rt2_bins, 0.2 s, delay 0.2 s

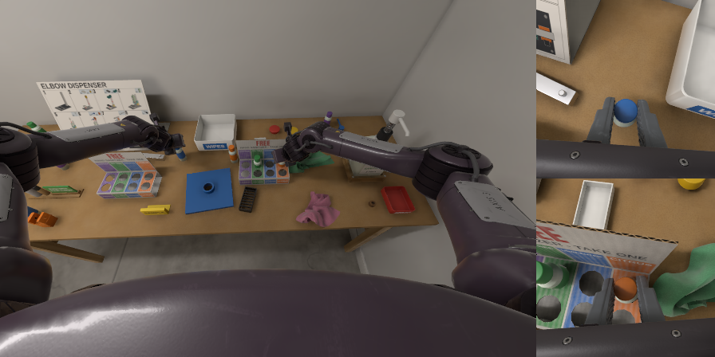R 627 -57 95, 51 15 -85, 29 -96 1, 24. L 691 397 94, 57 16 -80, 27 -96 0, 24. Base. Head 0 57. Camera 128 2 721, 53 0 -84, 0 -100 0

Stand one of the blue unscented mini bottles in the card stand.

0 128 128 128 128 128 128 165 128 128 128 128 128 128 211 128 128 128 128 128
